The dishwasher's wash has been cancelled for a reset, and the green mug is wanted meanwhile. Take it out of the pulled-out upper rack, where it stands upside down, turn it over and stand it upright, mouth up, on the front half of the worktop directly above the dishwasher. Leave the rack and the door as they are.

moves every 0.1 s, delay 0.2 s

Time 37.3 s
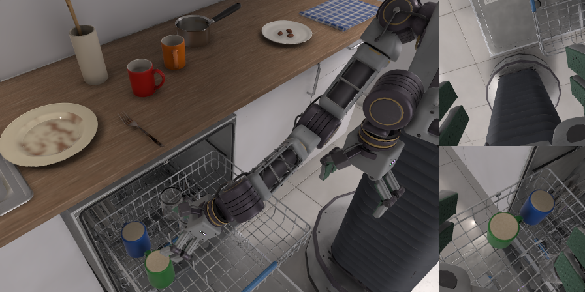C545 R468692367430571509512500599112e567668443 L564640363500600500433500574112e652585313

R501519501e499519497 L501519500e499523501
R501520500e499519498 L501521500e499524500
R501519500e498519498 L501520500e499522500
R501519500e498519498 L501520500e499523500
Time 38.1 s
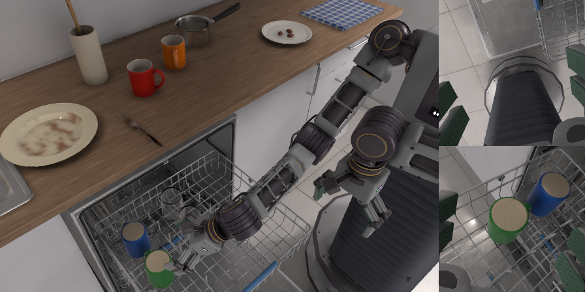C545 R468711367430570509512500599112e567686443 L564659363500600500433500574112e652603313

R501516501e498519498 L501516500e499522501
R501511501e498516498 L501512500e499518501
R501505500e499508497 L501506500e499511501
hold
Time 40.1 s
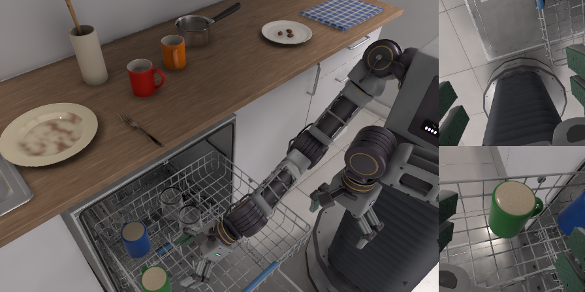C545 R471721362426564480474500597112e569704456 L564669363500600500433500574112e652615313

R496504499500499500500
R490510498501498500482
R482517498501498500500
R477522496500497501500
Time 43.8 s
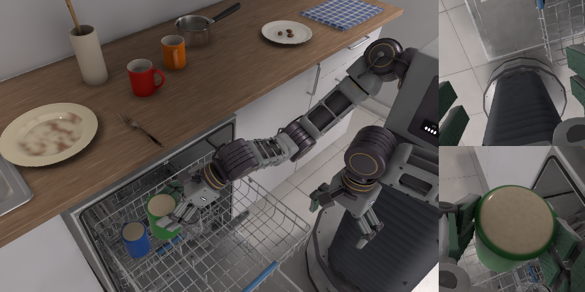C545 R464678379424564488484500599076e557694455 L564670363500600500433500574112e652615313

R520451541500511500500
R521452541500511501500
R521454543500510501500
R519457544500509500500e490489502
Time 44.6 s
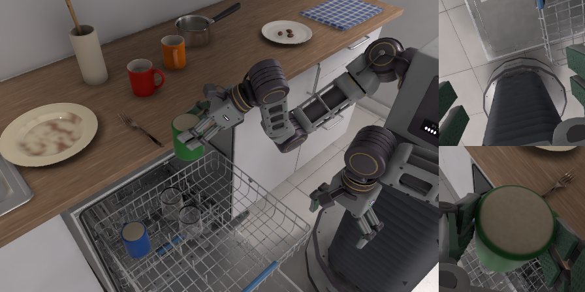C545 R478643414424564507510501599076e551689457 L564669363500600500433500574112e652615313

R508496559501505501500e513513499
R508498565501505501500e509512507
R508499564501505500500e508509507
R507501559500505500500e511508496
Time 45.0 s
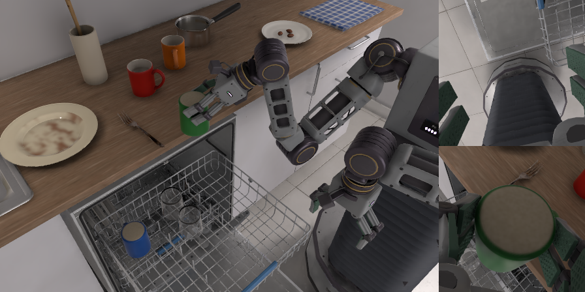C545 R480641430424564511515501599076e558694451 L564670363500600500433500574112e652615313

R506503553500505500500e514506483
R506509540e517507480
R504513527e518508483
R503513514501502501500e517508487
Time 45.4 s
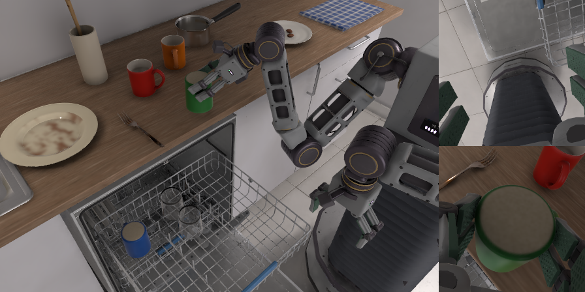C545 R482642456425565515521501598076e562697450 L564669363500600500433500574112e652615313

R502510506e513506490
Re507503494
hold
hold
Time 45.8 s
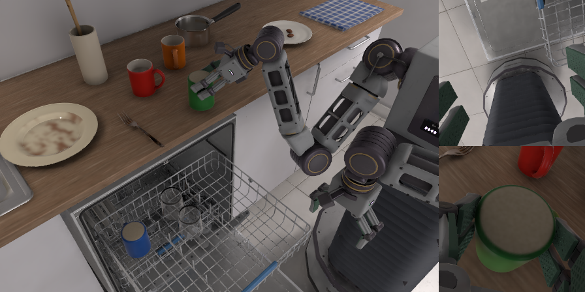C545 R483648465425564518523500597076e569700444 L564670363500600500433500574112e652615313

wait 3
R502498499
R502498498
hold
hold
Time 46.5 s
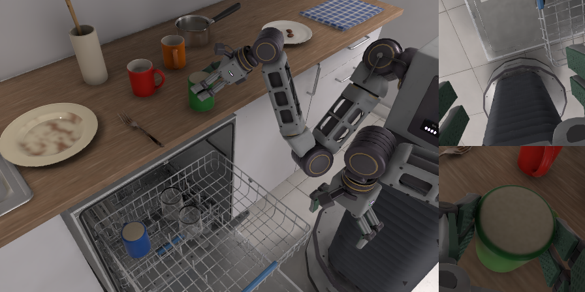C545 R483648465425564518524500597076e569700444 L564670363500600500433500574112e652615313

hold
R502498500
R502500500e505499492
R502502500e507499488
R502502500e508499488
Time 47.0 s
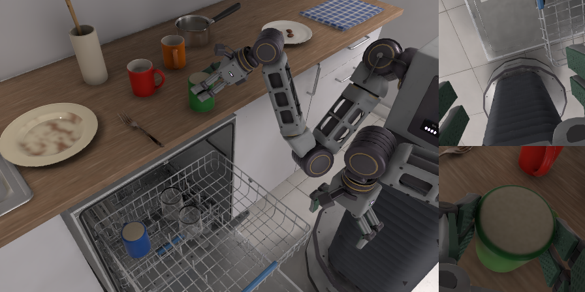C545 R483649465425564518524500597076e570700444 L564670363500600500433500574112e652615313

R502502500e507500492
R501502500
R502497500
R502497500
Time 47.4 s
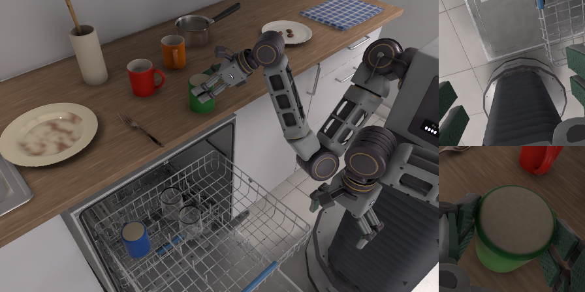C545 R483650465425564518523500597076e573700440 L564669363500600500433500574112e652615313

hold
hold
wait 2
R501498500500500500527
hold
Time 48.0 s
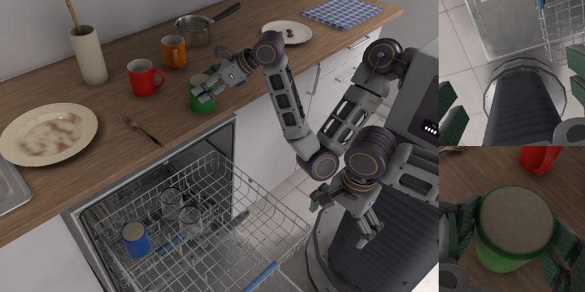C545 R483650465425564518524500597076e573700439 L564670363500600500433500574112e652615313

hold
hold
hold
hold
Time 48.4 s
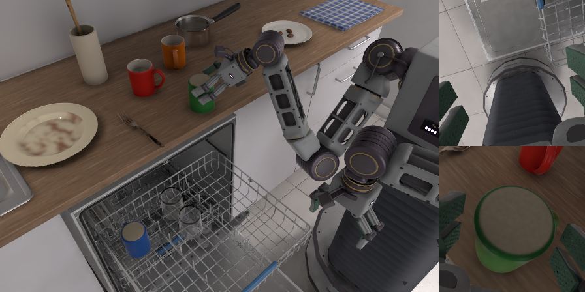C545 R483650465425564518524500597103e572700439 L564669363500600500433500574112e652615313

hold
R501500500502503503500
R500502501505506507500
R499504502508511513500
R498506502510515517500
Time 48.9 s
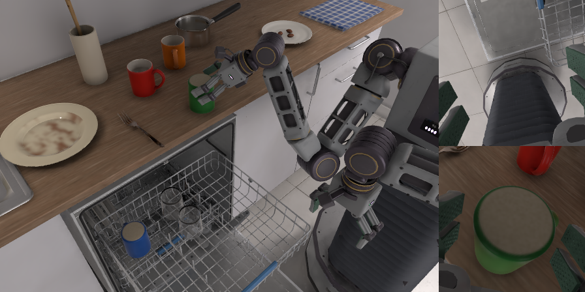C545 R483650465424562521526499597103e573700440 L564669363500600500433500574112e652615313

R498507502512517520500e536528528
R497507502513518521500e532525532
R497507502514518521500
R498507502513517521500
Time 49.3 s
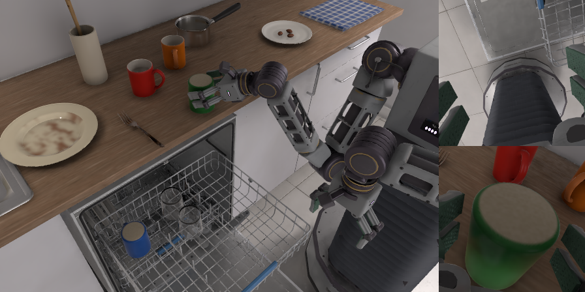C545 R482653466419542542544495590103e586710447 L564670363500600500433500574112e652615313

R499507501512516520500
R499505501511514518500
R499503501509510513500
R500502501506507508500
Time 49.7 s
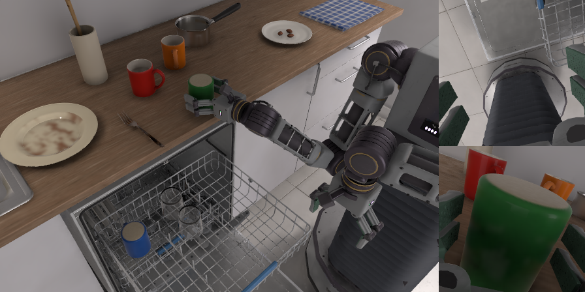C545 R480657466426504568567497574103e594716459 L564669363500600500433500574112e652615313

R501500501502504504500
hold
hold
R502498500500500500460
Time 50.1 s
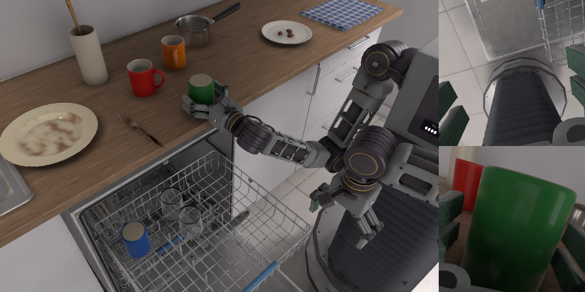C545 R480658467433491574574500567103e593717463 L564670363500600500433500574112e652615313

R502498500500500500460
R501498500500500500460
R501498500500500500460
R501498500500500500460
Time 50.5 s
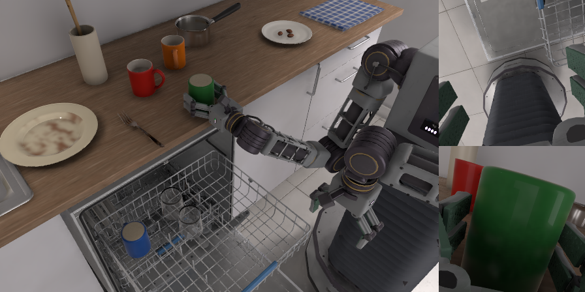C545 R480658467433491574574500567083e593717463 L564670363500600500433500574112e652615313

R502498500500500500490
R502497500500500500490
R502492500500500500490
R501486500501499500500
R501479500503499497500
R502474501507500492500
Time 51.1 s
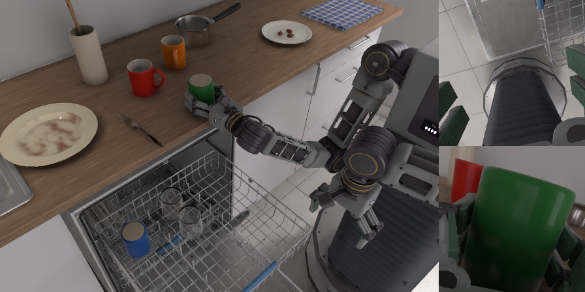C545 R480658467433492574574500567076e593717463 L564670363500600500433500574112e652615313

R502475500513501484500
R502481500520502476500e485495501
R501487500524502471500e484496509
R501489500525502470500e486496508
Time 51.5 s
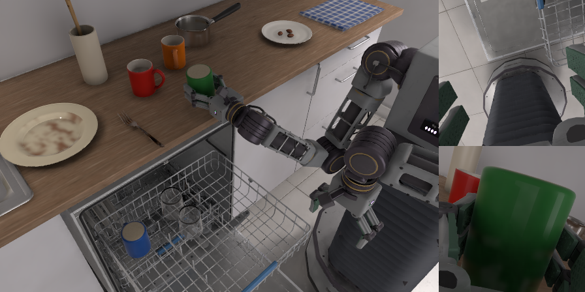C545 R480649467432492573573484566076e589715460 L564669363500600500433500574112e652615313

R501491500524502471500e489496503
R502492501524502470500e490496501
R501493501524502470500
R500494502525501470500
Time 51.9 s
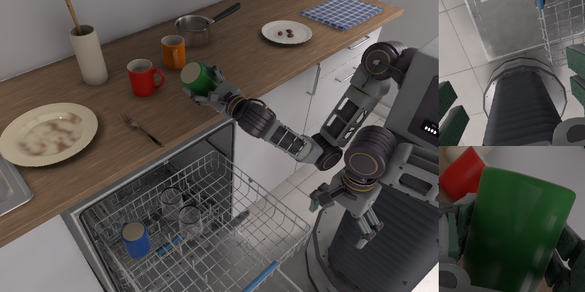C545 R480646467432495573560440552076e584714463 L564669363500600500433500574112e652615313

R499496502525500469500
R499497503525500469500
R499497503526500469500
R499498503527500468500
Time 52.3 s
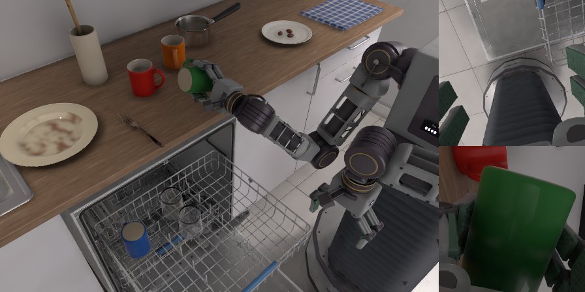C545 R479644467432499573521404518076e581713464 L564670363500600500433500574112e652615313

R498498504527500467500
R497499505527499467500
R495499507527498467500
R495499508527498467500e489495515
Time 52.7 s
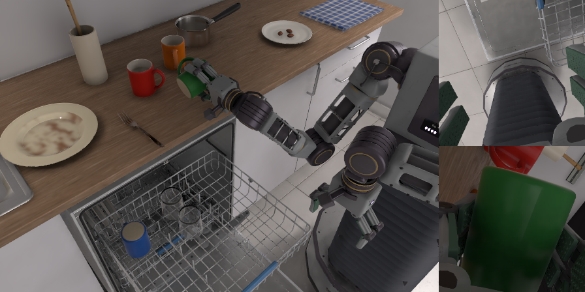C545 R478644469432502573476405480076e578712467 L564670363500600500433500574112e652615313

R495499508527498467500e488494516
R495501507526498468500
R496503506525497469500
R497508504522498473500
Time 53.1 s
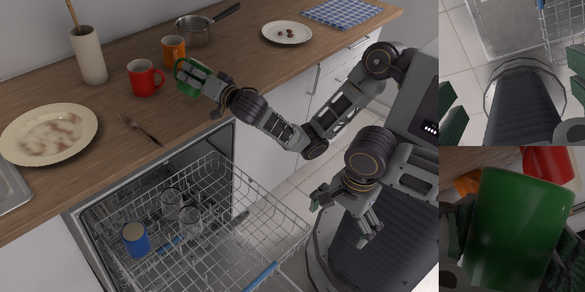C545 R475645472432505573439441447076e574710473 L564669363500600500433500574112e652615313

R499512503517498478500
R500512501512499485500
R501509500508499490500
R502505500
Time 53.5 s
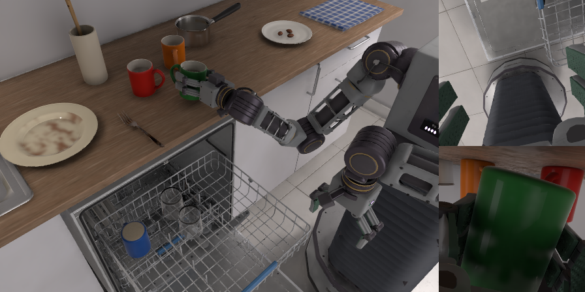C545 R473649474432508573426488433076e572709479 L564670363500600500433500574112e652615313

hold
R502497500500500500500
hold
hold
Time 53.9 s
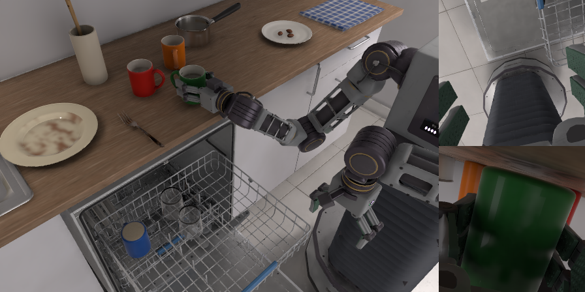C545 R473653474433509573426499432076e573710481 L564670363500600500433500574112e652615313

R501499500
R501501500
R501502500
R502502500
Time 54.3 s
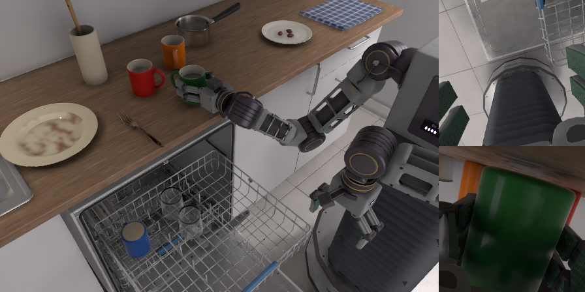C545 R473653474433509573426500432076e573710481 L564670363500600500433500574112e652615313

R502502500
R502502500
R501503500
R501498500500500500500
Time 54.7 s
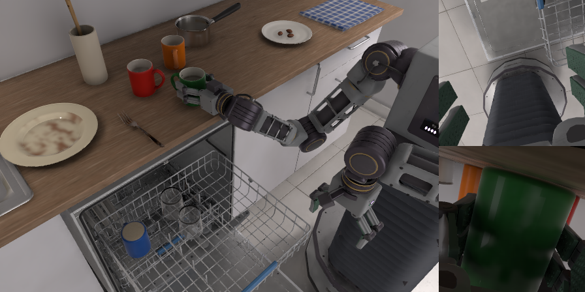C545 R473654474433508573426500432076e574710481 L564670363500600500433500574112e652615313

hold
hold
hold
hold
